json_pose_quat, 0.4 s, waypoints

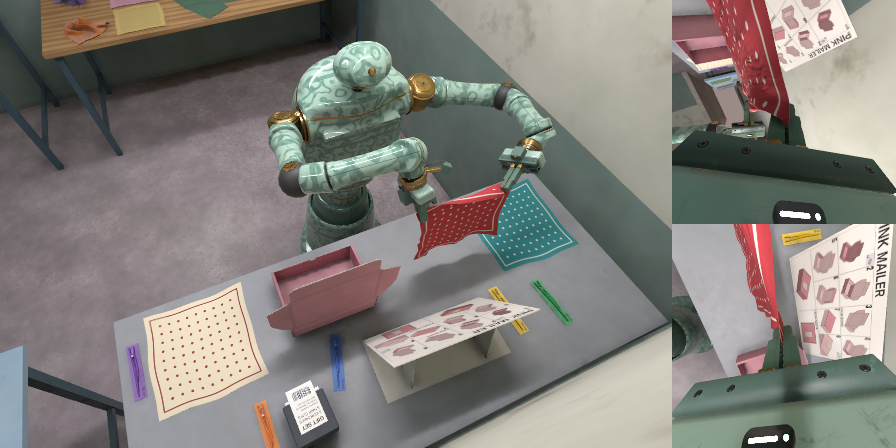R 555 -9 1154, 33 21 -92, 94 0 34, 2. L 558 262 1158, 51 -82 -27, 80 33 50, 2. Base. Camera 1018 -470 2039, -50 22 -84, 39 92 1
{"right": {"position": [0.555, -0.009, 1.154], "rotation": [0.046, 0.680, 0.705, 0.196], "gripper": 0.002}, "left": {"position": [0.558, 0.262, 1.158], "rotation": [0.589, 0.560, 0.565, -0.141], "gripper": 0.002}, "base": [0.000, 0.000, 0.000]}

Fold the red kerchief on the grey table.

{"right": {"position": [0.556, -0.011, 1.155], "rotation": [0.048, 0.681, 0.704, 0.194], "gripper": 0.000}, "left": {"position": [0.559, 0.262, 1.157], "rotation": [0.588, 0.561, 0.566, -0.139], "gripper": 0.000}}
